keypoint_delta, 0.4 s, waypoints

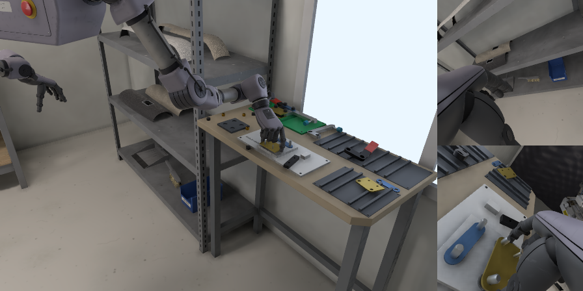R 194 601 1078, -2 100 -4, 54 -2 -84, 53, tips 14 0 124, 24 91 126, 5 45 63, -12 43 56, -28 40 51. L -672 512 1254, 0 100 0, -40 0 -92, 96, tips 15 12 123, 26 -105 124, 5 -106 125, -16 -106 122, -40 -102 103. Base. Camera 628, 0 49 87, 100 0 0

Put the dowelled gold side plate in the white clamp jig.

R500503500508500487492500513t504523500i498479499m500500500r500500500l500500500 B500500500
